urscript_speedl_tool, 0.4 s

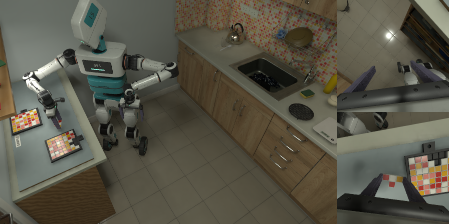R -758 1182 1038, 0 100 1, 24 1 -97, 73. L -241 1150 1059, 0 100 0, -99 0 15, 128. Base. Camera 1256, 1 72 70, 100 -1 0

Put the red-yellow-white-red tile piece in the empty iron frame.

speedl(in_tool([0.151, 0.245, 0.000, 0.01, 0.00, -0.49]), a=5) # right
rq_move(127) # right
speedl(in_tool([0.000, 0.000, 0.000, 0.00, 0.00, 0.00]), a=5) # left
rq_move(0) # left
set_base([0.000, 0.000, 0.000])
